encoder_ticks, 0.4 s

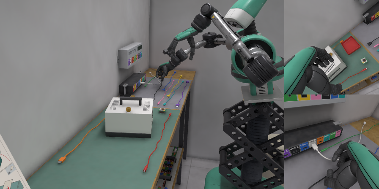R joints 100 47 -101 115 -141 83 -43, 576 -149 69, 36 28 -89, 61 -80 0, 11, tips 17 29 107, 17 65 108, 7 43 74, -10 40 66, -21 40 59. L joints -30 84 85 131 94 -96 36, 373 332 308, 0 0 -100, -100 0 0, 61, tips 15 -9 125, 21 -85 126, 4 -85 125, -12 -86 122, -27 -87 110. Torso joints 192. Base. Camera 218 1621 538, 24 -92 -30, -97 -26 1
3185,2587,902,3355,447,2987,1562,11,17,29,107,17,65,108,7,43,74,-10,40,66,-21,40,59,1703,3008,3020,3543,3117,955,2458,61,15,-9,125,21,-85,126,4,-85,125,-12,-86,122,-27,-87,110,192,0,0,2048

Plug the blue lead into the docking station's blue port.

3188,2696,886,3426,431,2815,1402,11,18,28,107,17,65,107,7,43,73,-10,40,66,-21,40,59,1703,3008,3020,3543,3117,954,2458,61,15,-9,125,21,-84,126,4,-84,125,-12,-86,122,-27,-87,109,192,0,0,2048
